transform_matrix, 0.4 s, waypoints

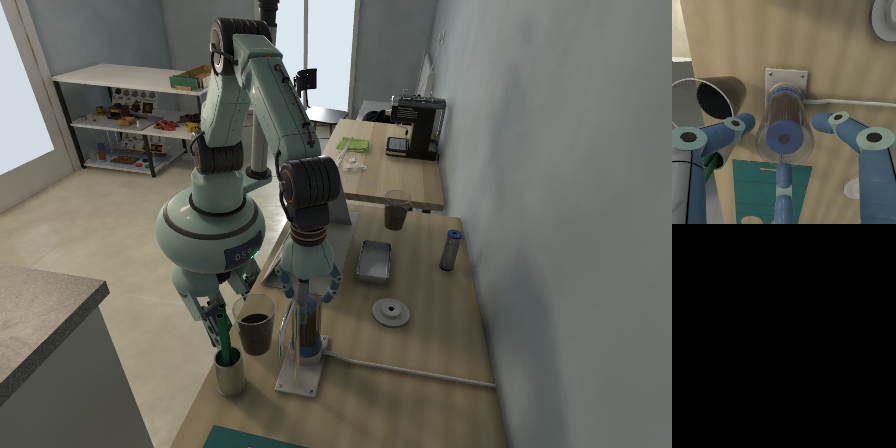R 477 -205 1005, -1 -1 -100, 100 4 -1, 64, tips 0 -40 147, 35 20 147, -35 20 147. Base. Camera 821 -604 1523, -49 68 -54, 79 61 5
matrix: -0.037 0.999 -0.009 0.477 0.999 0.037 -0.006 -0.205 -0.006 -0.009 -1.000 1.005; gripper: 0.064; thumb: 0.000 -0.040 0.147; index: 0.035 0.020 0.147; middle: -0.035 0.020 0.147
base: 0.000 0.000 0.000

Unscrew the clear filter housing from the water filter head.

matrix: 0.705 0.709 -0.006 0.477 0.709 -0.705 -0.009 -0.205 -0.011 0.002 -1.000 1.005
